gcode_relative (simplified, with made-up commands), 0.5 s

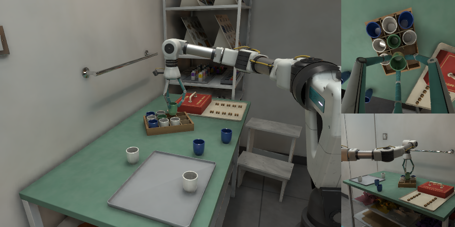R 580 -530 118, 0 0 -100, -34 -94 0, 41, tips 0 -26 199, 23 14 198, -24 14 199. Base. Camera 295 627 548, 23 -90 -37, -97 -24 -3

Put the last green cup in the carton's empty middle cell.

G91 G1 X1.0 Y0.9 Z-38.0 A0.0 B0.0 C0.0 S26.5
